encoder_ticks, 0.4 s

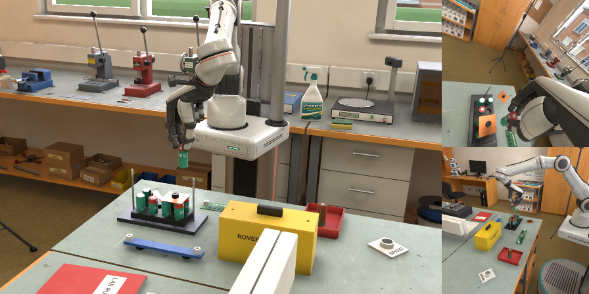R joints -28 35 72 -68 129 98, 589 171 238, 1 1 -100, -44 -90 -1, 16, tips 22 48 176, 34 83 178, 9 87 178, -15 61 80, -31 59 72. Torso joints 525. Base. Camera 1651 927 686, -81 -48 -33, -52 85 2
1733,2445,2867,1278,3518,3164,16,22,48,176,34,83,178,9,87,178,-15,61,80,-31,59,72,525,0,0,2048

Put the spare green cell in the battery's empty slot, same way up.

1835,2506,2814,1295,3571,3229,1,23,61,172,33,78,176,8,79,175,-15,61,79,-30,59,73,525,0,0,2048
